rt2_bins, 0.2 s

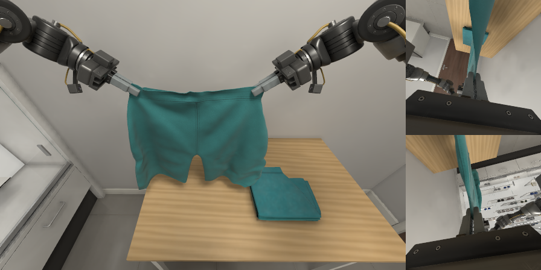R 561 -152 567, 0 80 -59, -100 0 0, 4. L 559 193 567, 0 -80 -60, 100 0 0, 4. Base. Head 0 42. Camera 134 0 777, 74 0 -67, 0 -100 0

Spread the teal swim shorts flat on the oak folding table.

0 128 128 128 128 128 128 241 128 128 128 128 128 128 243 128 128 128 128 128
